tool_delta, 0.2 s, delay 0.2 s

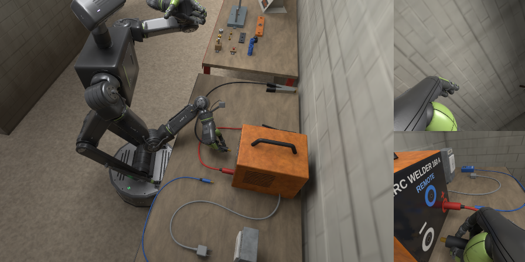R 112 940 608, 60 77 -21, -33 0 -94, 6, tips 15 32 123, 16 63 125, 6 44 63, -10 41 56, -22 41 51. L -42 407 779, 7 -9 -99, -100 6 -7, 96, tips 15 12 123, 21 -106 124, 4 -106 125, -13 -107 122, -28 -104 102. Camera 1848, -1 80 60, 100 1 0

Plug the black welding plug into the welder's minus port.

R507499504502499497494t505535483i506466483m500500500r500501500l500500500 L500500500500500500500
